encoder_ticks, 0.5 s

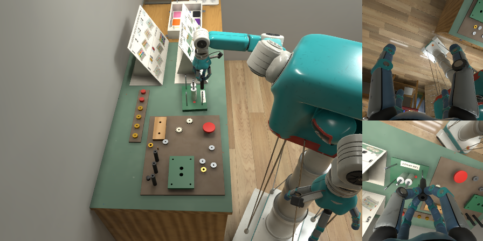R joints -62 13 69 117 63 -99 -60, -154 -588 214, 0 0 -100, 100 -1 0, 12, tips 0 -12 123, 13 0 123, 0 13 123, -13 0 123. L joints 106 25 -65 79 -74 102 -11, 418 -6 507, 0 0 -100, 0 -100 0, 126, tips 0 73 123, 73 0 123, 0 -73 123, -73 0 123. Torso joints 664. Base. Camera 782 -120 1165, -53 -35 -77, -48 87 -6
1337,2191,2835,3375,2770,919,1364,12,0,-12,123,13,0,123,0,13,123,-13,0,123,3250,2335,1307,2950,1202,3208,1924,126,0,73,123,73,0,123,0,-73,123,-73,0,123,664,0,0,2048

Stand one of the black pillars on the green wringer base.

1341,2183,2818,3362,2752,937,1347,0,0,-3,118,1,0,116,0,0,116,0,0,116,3250,2334,1307,2950,1201,3207,1924,126,0,73,123,73,0,123,0,-73,123,-73,0,123,664,0,0,2048
